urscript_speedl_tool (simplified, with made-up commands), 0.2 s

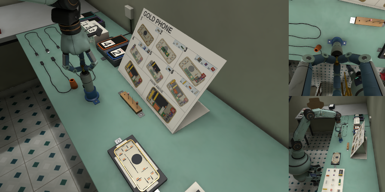R -216 412 493, -1 100 -1, 22 0 -97, 7, tips 0 -12 131, 11 5 132, -10 6 131. Base. Camera 561, 1 75 66, 100 -1 0

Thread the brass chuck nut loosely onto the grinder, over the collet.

speedl(in_tool([-0.002, 0.000, 0.000, 0.02, 0.02, 1.34]), a=5)
rq_move(255)
set_thumb([0.000, 0.000, 0.000])
set_index([0.000, 0.000, 0.000])
set_middle([0.000, 0.000, 0.000])
set_base([0.000, 0.000, 0.00])
